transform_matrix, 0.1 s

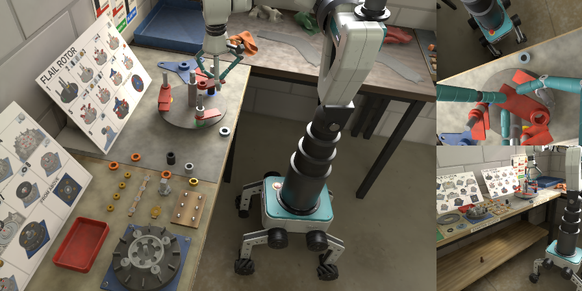R 391 -26 954, -8 -4 -100, 86 49 -9, 25, tips 0 -11 160, 22 6 166, -22 6 166. Base. Camera 385 867 1624, -1 -68 -73, -100 -5 5
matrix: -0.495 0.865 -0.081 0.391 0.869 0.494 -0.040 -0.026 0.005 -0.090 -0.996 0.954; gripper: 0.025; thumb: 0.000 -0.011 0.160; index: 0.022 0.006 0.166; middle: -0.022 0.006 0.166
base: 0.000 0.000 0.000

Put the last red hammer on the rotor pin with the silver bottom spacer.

matrix: -0.495 0.865 -0.074 0.393 0.869 0.494 -0.042 -0.014 0.000 -0.085 -0.996 0.951; gripper: 0.010; index: 0.005 0.002 0.157; middle: -0.005 0.003 0.157
